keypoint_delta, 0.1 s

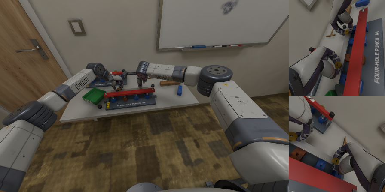R -30 462 587, 1 100 -1, -11 1 99, 19, tips 15 29 124, 24 63 125, 6 62 124, -10 40 60, -21 40 54. L -188 463 562, -1 100 0, -64 -1 -77, 18, tips 14 -29 124, 24 -64 125, 6 -62 124, -10 -40 59, -22 -40 54. Base. Head -9 44. Camera 517, 0 69 72, 100 0 0

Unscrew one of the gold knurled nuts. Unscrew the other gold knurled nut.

R501500500504500518491500483t502517495i499491497m500495498r500501498l500501498 L500499499519500509485500495t503481494i499510497m500504498r500499499l500499498 B500500500
